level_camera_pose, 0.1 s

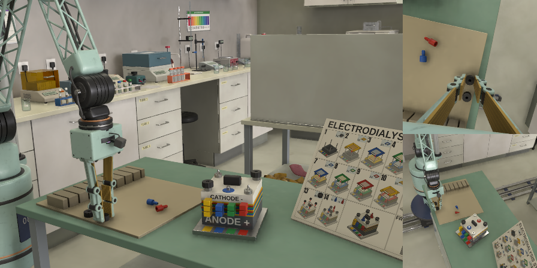R -288 510 1238, 0 100 0, -53 0 -85, 27. Base. Camera 1397, -1 23 97, 100 3 0
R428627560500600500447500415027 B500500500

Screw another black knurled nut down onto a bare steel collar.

R428627560500600500447500415023
